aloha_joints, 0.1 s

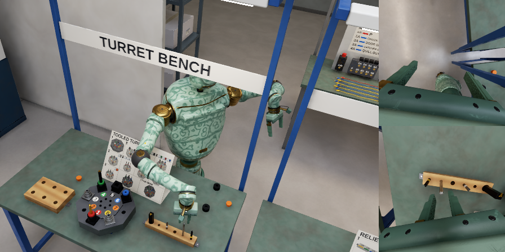R joints 83 49 -84 77 116 -105 92, 534 -352 156, -1 -1 -100, -52 -85 1, 30. L joints 73 86 -45 139 133 -125 111, 338 368 330, 31 11 -94, 30 -95 -1, 110. Torso joints 400. Base. Camera 1318 -885 1511, -65 43 -63, 50 86 7
[1.282, 1.507, -0.786, 2.422, 2.323, -2.186, 1.944, 1.00, 1.445, 0.861, -1.462, 1.353, 2.021, -1.824, 1.609, 0.27, 0.400, 0.000, 0.000, 0.000]

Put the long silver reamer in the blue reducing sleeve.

[1.283, 1.507, -0.786, 2.423, 2.325, -2.187, 1.945, 1.00, 1.383, 0.848, -1.451, 1.321, 1.956, -1.743, 1.554, 0.27, 0.400, 0.000, 0.000, 0.000]
